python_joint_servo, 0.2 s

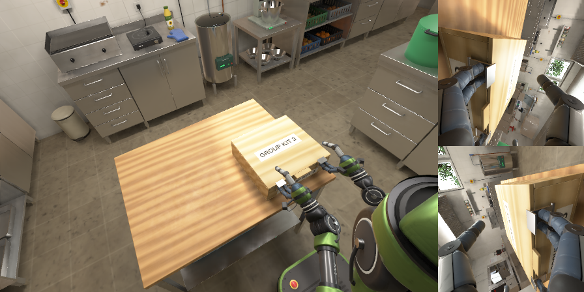R joints -31 -33 115 -130 -42 -49, 455 -140 155, 94 1 -35, -35 7 -94, 90, tips 0 -54 146, 12 53 146, -12 54 146. L joints -42 -29 113 -121 -51 -61, 453 102 156, 94 0 -34, 34 7 94, 90, tips 0 54 146, 12 -53 147, -12 -53 147. Torso joints 692. Base. Camera 120 471 952, 61 -22 -76, -46 -88 -11
right.servo_j([-0.533, -0.568, 2.010, -2.276, -0.734, -0.855])
right.gripper.move(0.090)
right.move_thumb(0.000, -0.054, 0.146)
right.move_index(0.012, 0.053, 0.146)
right.move_middle(-0.012, 0.054, 0.146)
left.servo_j([-0.729, -0.506, 1.977, -2.120, -0.887, -1.058])
left.gripper.move(0.090)
left.move_thumb(0.000, 0.054, 0.146)
left.move_index(0.012, -0.053, 0.147)
left.move_middle(-0.012, -0.053, 0.147)
torso.move(0.692)
base.move(0.000, 0.000, 0.000)

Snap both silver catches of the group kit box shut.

right.servo_j([-0.569, -0.585, 2.018, -2.264, -0.775, -0.873])
right.gripper.move(0.088)
right.move_thumb(0.000, -0.055, 0.146)
right.move_index(0.012, 0.052, 0.147)
right.move_middle(-0.012, 0.051, 0.146)
left.servo_j([-0.770, -0.526, 1.993, -2.104, -0.926, -1.079])
left.gripper.move(0.089)
left.move_middle(-0.012, -0.052, 0.147)
